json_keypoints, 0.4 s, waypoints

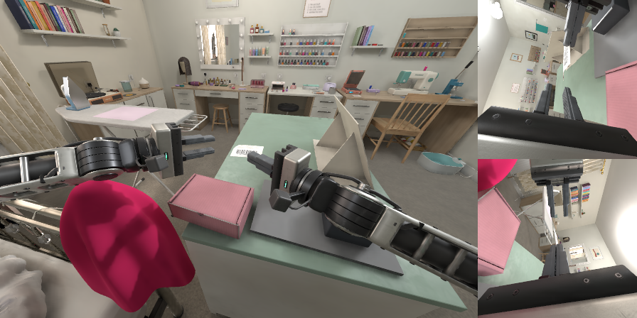R 438 77 245, 53 84 -3, 2 3 100, 0. L 443 193 260, 76 -63 -15, -13 8 -99, 22. Base. Head 16 34. Camera 125 24 454, 80 23 -56, 27 -96 0
{"right": {"points": [373.7, -24.0, 249.0, 437.7, 77.0, 234.7, 438.1, 77.6, 254.9]}, "left": {"points": [352.2, 269.1, 278.0, 440.4, 194.9, 238.6, 446.1, 191.5, 280.5]}, "base": [0.0, 0.0, 0.000], "head": [0.278, 0.593]}

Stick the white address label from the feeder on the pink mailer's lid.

{"right": {"points": [373.0, -21.9, 249.0, 436.9, 79.1, 234.0, 437.4, 79.7, 254.0]}, "left": {"points": [372.0, 281.6, 316.3, 449.3, 225.6, 240.5, 468.7, 218.4, 277.6]}, "base": [-0.1, 0.0, 0.000]}
